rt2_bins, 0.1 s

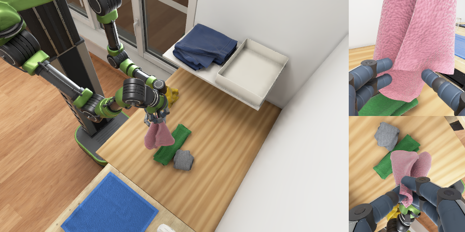R 636 -17 421, 4 6 -100, -53 -85 -7, 0, tips 0 -5 145, 12 1 146, -12 5 147. L 570 40 194, 81 -56 -18, -57 -82 0, 37, tips 0 28 146, 12 -27 146, -12 -27 147. Base. Camera 961 -372 1241, -30 43 -85, 77 64 5

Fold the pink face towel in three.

0 128 128 128 128 128 128 255 128 128 128 128 128 128 128 128 128 128 128 128 128 128 128 180 128 128 128 128 128 128 128 128 128 128 128 128
